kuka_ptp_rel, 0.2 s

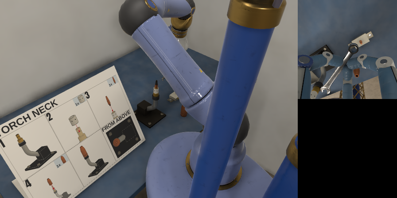R joints -36 50 -79 106 60 71 70, 502 -117 1016, 10 6 -99, -67 -73 -11, 6, tips 0 -17 133, 7 5 132, -7 4 132. Torso joints 581. Base. Camera -265 391 1619, 67 -36 -65, -46 -89 2

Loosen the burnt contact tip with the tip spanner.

PTP_REL {A1 -3.69, A2 -0.43, A3 -2.83, A4 3.00, A5 -0.09, A6 0.42, A7 7.85}
GRIP(0.0)
